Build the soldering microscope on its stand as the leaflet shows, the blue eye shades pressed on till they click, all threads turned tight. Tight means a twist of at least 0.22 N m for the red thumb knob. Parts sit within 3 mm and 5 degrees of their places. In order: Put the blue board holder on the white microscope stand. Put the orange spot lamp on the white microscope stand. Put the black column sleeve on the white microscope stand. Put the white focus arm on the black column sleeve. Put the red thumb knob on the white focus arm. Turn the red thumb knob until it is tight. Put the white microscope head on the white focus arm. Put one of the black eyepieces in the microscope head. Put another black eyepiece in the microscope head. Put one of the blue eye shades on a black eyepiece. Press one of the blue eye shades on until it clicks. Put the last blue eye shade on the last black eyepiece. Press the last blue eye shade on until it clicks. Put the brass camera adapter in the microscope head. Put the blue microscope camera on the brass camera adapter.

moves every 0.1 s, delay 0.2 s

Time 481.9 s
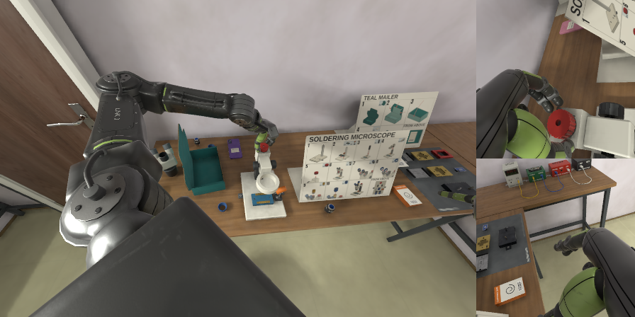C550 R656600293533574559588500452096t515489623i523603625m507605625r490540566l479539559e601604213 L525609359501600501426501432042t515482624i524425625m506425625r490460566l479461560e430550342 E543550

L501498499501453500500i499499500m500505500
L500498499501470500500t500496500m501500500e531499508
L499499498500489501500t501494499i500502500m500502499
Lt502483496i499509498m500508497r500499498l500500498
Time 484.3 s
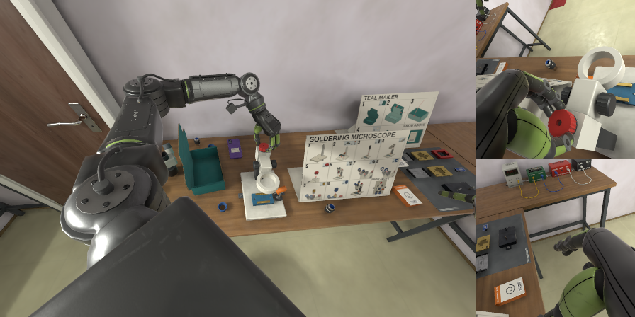C550 R657600293533574559588500452096t515489623i523603625m507605625r490540566l479539559e602604213 L525609359501600500430501571028t518476624i524432625m506433625r490457556l478458551e443555347 E543550

L501498498t496483496i499509498m501507498
Lt495485496i498508498m500506498
Lt495487497i498507498m500505498
L501499498501504500500t495489497i499506498
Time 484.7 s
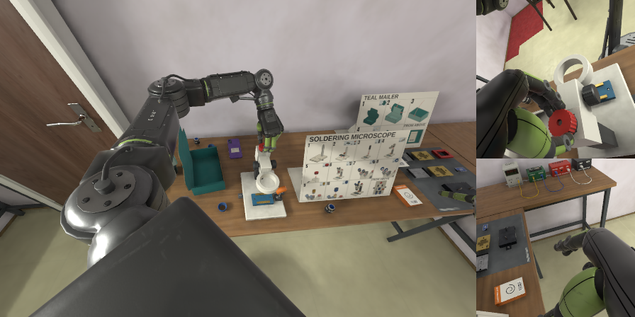C550 R656600293533574559588500452096t515489623i523603625m507605625r490540566l479539559e601604213 L525609358501600499464501593029t518476624i524432625m506433625r490457556l478458551e454556349 E543550

L501499499501514500500m500505498
L501499499501520501500t496488497
L501498499501514501500t496483496i499509499m500507498
Lt497479495i498511498m500510497
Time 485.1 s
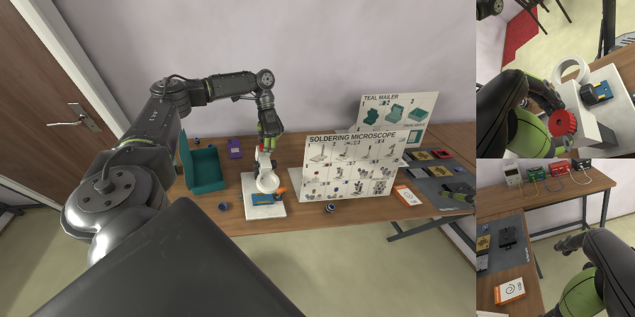C550 R656600293533574559588500452096t515489623i523603625m507605625r490540566l479539559e602604213 L525609358502600500469501595030t517476624i524432625m506432626r490457556l478458551e457556349 E543550

Lt497480494
L501499498t496483495i498510497m500509497
L501499498501504501500t496488497i499508498m500507498
L501499498501514501500t495489497i499507498m500505498
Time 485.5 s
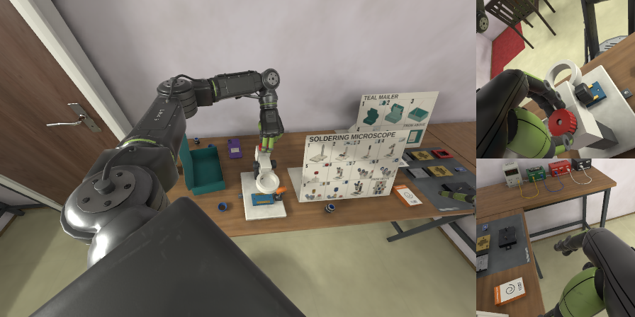C550 R656600293533574559588500452096t515489623i523603625m507605625r490540566l479539559e601604213 L525609358502600500485500599029t517475624i524431626m506432626r490457556l478458551e460556349 E543550

L501499499501520501500t495490497e520498500
L501499499500513501500i499506498
Lt496487497i498507498m500506498
L500498499501501500500t497483496i498510498m500508498
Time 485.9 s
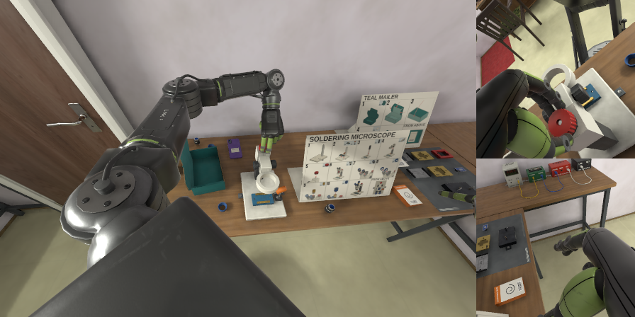C550 R656600293533574559588500452096t515489623i523603625m507605625r490540566l479539559e601604213 L525609358501600500502500600029t516476624i525432625m506432625r490457556l478458551e464556349 E543550

Lt497478494i498513497m500510497
Lm500511496
L501499498501504501500t497482495i498512497m500510497
L501499498501515501500t497484496i498510498m500509497
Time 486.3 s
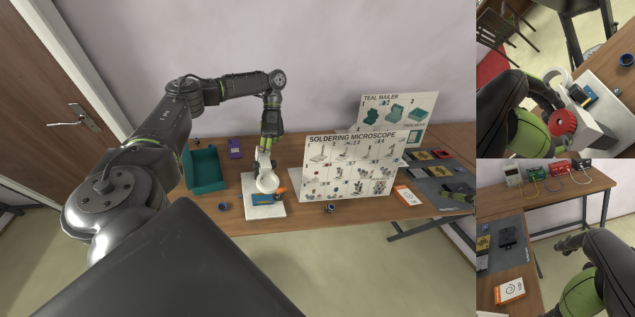C550 R656600293533574559588500452096t515489623i523603625m507605625r490540566l479539559e601604213 L525609358502600500505500600029t516475624i524431626m506432626r490457556l478458551e465556349 E543550

L500499499501521501500t496485496m500507497
L500499499501513501500t496486497i498509498m500507498
Lt496487497m500507498
Lt496488497i499509498m500506498
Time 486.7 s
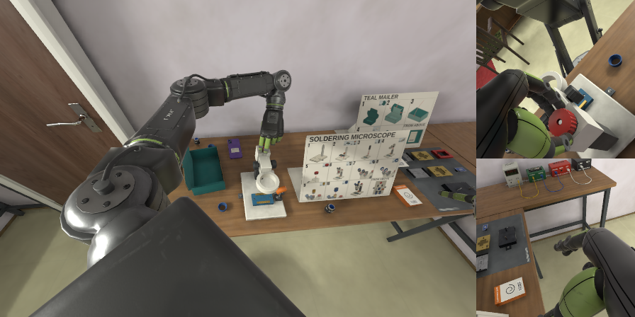C550 R656600293533574559588500452096t515489623i523603625m507605625r490540566l479539559e601604213 L525609358501600499522500597029t516475624i524431626m507432626r490457556l478458551e469556349 E543550

Lt496489497i499508498
L500499499501505501500
L500499499501515501500e512491499
L500499499501520500500t496488497
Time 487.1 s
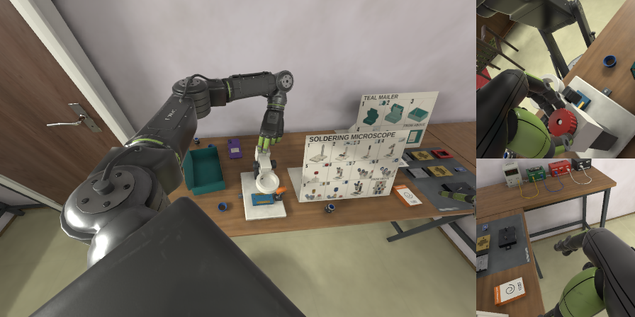C550 R656600293533574559588500452096t515489623i523603625m507605625r490540566l479539559e601604213 L525609358501600500525500597029t516476624i524431626m506432626r490457556l478458551e469556349 E543550

L500499499501513500500t496486497i499509498m500507498e511493500
L500499499501505501500t496485496i499510498m500508498
Lt495485496
Lt494486496
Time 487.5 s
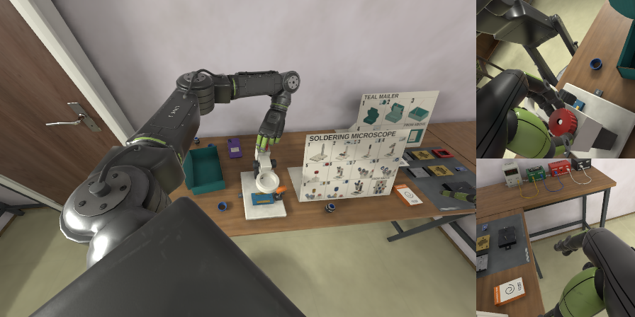C550 R656600293532574559588500452096t515489623i523603625m507605625r490540566l479539559e601604213 L525609358502600500544500590029t517475624i524431626m506432625r490457556l478458551e473552349 E543550

L499499499501504501500t494488497i498509498m500506498
Re500500500 L499499499501515501500t494489497e511493498
L499499499501521501500
L500499499501514500500
